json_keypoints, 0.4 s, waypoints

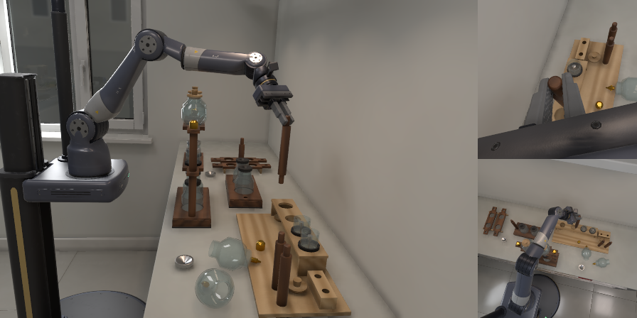R 700 -263 1218, 36 -67 -65, -88 -48 1, 15. Base. Camera 442 -1299 1399, 11 95 -28, 99 -10 5
{"arm": {"points": [656.6, -182.7, 1295.7, 715.3, -254.7, 1217.8, 684.9, -271.5, 1218.2]}, "base": [0.0, 0.0, 0.000]}

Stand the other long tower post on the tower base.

{"arm": {"points": [657.2, -180.4, 1295.9, 713.2, -254.0, 1218.1, 688.0, -267.8, 1218.4]}, "base": [-0.2, 88.9, 0.004]}
